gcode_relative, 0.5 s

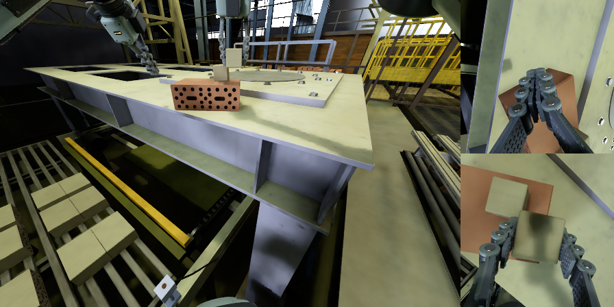R 723 -130 1156, 41 -11 -91, -25 -97 0, 49. L 763 133 1126, 58 -17 -80, 77 -20 60, 0. Camera 156 -16 1170, 82 -15 -55, -17 -98 0

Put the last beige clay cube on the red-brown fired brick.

T1 G91 G1 X13.4 Y104.2 Z-9.1 A0.1 B-0.1 C5.9 S38.8
T2 G91 G1 X0.0 Y0.0 Z0.0 A0.0 B0.0 C0.0 S0.4
